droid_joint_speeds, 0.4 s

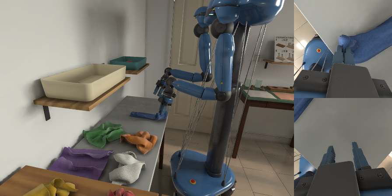R joints 17 -20 118 28 -79 -57, 399 -205 90, 43 36 -83, 64 -77 0, 44. L joints -25 -15 116 -12 -90 61, 369 132 68, 25 11 -96, 60 -80 6, 7. Torso joints 757. Base. Camera 433 1207 577, 3 -94 -35, -100 -5 2

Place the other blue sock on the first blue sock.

[0.00, 0.00, 0.00, 0.00, 0.00, 0.00, 0.53, -0.16, 0.34, -0.15, -0.08, -0.46, 0.55, 0.95, 0.000, 0.000, 0.000, 0.000]
